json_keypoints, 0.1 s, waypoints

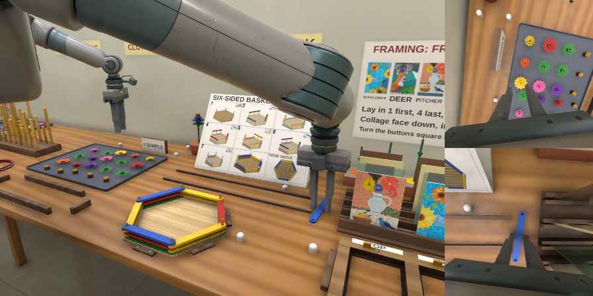R 715 -280 15, 1 -4 -100, 30 -95 5, 27. L 461 532 122, 0 0 -100, -72 -69 0, 36. Base. Camera 50 -682 440, 59 74 -32, 78 -62 -1
{"right": {"points": [713.1, -274.3, 134.4, 707.9, -257.4, 13.5, 721.8, -302.0, 15.7]}, "left": {"points": [461.4, 532.5, 241.6, 440.8, 513.1, 121.7, 480.9, 551.8, 121.5]}, "base": [0.0, 0.0, 0.000]}

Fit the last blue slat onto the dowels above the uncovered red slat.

{"right": {"points": [713.2, -274.7, 134.0, 711.2, -270.9, 13.6, 717.2, -290.0, 14.6]}, "left": {"points": [460.0, 533.1, 241.5, 440.2, 513.6, 121.4, 480.8, 552.0, 121.5]}}
